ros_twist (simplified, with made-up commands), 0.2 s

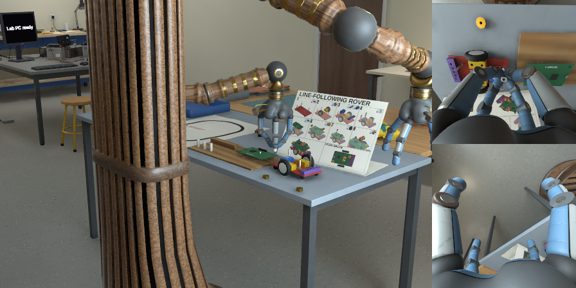R 514 -631 968, 0 0 -100, 0 100 0, 195, tips 0 -110 179, 109 0 179, 0 109 179, -109 0 179. L 475 -52 886, 0 0 -100, -71 70 0, 8, tips 0 14 178, 14 0 178, 0 -14 178, -13 0 178. Base. Camera -1030 -1512 1467, 61 74 -27, 77 -64 -1

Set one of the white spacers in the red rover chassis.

right_twist: {linear: {x: 0.000, y: 0.000, z: 0.000}, angular: {x: 0.00, y: 0.00, z: 0.00}}
right_gripper: {position: 0.195}
right_thumb: {thumb_x: 0.000, thumb_y: 0.000, thumb_z: 0.000}
right_index: {index_x: 0.000, index_y: 0.000, index_z: 0.000}
right_middle: {middle_x: 0.000, middle_y: 0.000, middle_z: 0.000}
right_ring: {ring_x: 0.000, ring_y: 0.000, ring_z: 0.000}
left_twist: {linear: {x: 0.001, y: -0.001, z: -0.008}, angular: {x: 0.00, y: 0.00, z: 0.00}}
left_gripper: {position: 0.000}
left_thumb: {thumb_x: 0.000, thumb_y: 0.000, thumb_z: 0.000}
left_index: {index_x: 0.000, index_y: 0.000, index_z: 0.000}
left_middle: {middle_x: 0.000, middle_y: 0.000, middle_z: 0.000}
left_ring: {ring_x: 0.000, ring_y: 0.000, ring_z: 0.000}
cmd_vel: {linear: {x: 0.000, y: 0.000}, angular: {z: 0.00}}
